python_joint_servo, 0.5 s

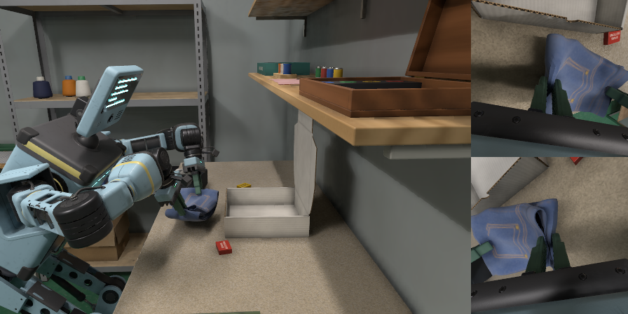R joints 137 47 -85 124 -91 75 -85, 487 -120 98, 31 31 -90, -20 -90 -38, 12. L joints 130 33 -78 106 95 -76 64, 527 45 97, 15 -41 -90, -20 -90 38, 10. Torso joints 256. Base. Camera 650 -1147 561, 1 96 -27, 100 -2 -1
right.servo_j([2.393, 0.824, -1.477, 2.172, -1.584, 1.310, -1.487])
right.gripper.move(0.012)
left.servo_j([2.262, 0.582, -1.367, 1.853, 1.654, -1.327, 1.114])
left.gripper.move(0.010)
torso.move(0.256)
base.move(0.000, 0.000, 0.000)

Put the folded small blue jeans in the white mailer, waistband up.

right.servo_j([2.458, 0.758, -1.434, 2.073, -1.481, 1.398, -1.583])
right.gripper.move(0.007)
left.servo_j([2.368, 0.574, -1.367, 1.841, 1.705, -1.403, 1.182])
left.gripper.move(0.006)
torso.move(0.254)
